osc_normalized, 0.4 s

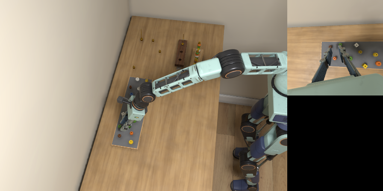R 761 258 79, 41 10 -91, 24 -97 0, 27. Base. Camera 483 1000 1468, 13 -55 -83, -98 -18 -3

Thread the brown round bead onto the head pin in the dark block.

[0.066, 0.194, -0.040, 0.000, -0.008, 0.111, 0.61, 0.000, 0.000, 0.000]
